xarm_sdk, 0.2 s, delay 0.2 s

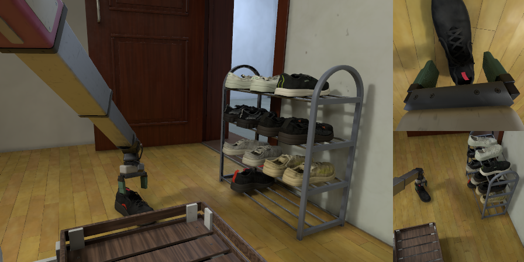R 370 803 121, -2 -23 -97, -95 -30 9, 94. Camera 129 -319 640, 42 88 -23, 90 -43 1
arm.set_servo_cartesian([369.5, 803.0, 121.5, 174.9, -12.1, -71.7])
arm.set_gripper_position(848)

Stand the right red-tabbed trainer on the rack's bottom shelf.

arm.set_servo_cartesian([366.4, 802.2, 90.7, 174.7, -14.7, -71.2])
arm.set_gripper_position(850)
